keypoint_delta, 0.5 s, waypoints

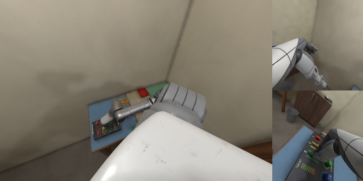R -228 751 286, -2 100 -1, -93 -2 -38, 0, tips 17 41 135, 18 52 135, 7 47 76, -11 44 67. L -417 66 -308, -13 67 73, 99 11 7, 104, tips 9 10 133, 25 -112 135, 7 -113 135, -11 -113 131. Base. Head -58 47. Camera 823, 0 74 68, 100 0 0

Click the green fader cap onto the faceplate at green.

R500485500528501512470500488t496475499i498534501m500500504r500500504 L498501502 B500500500
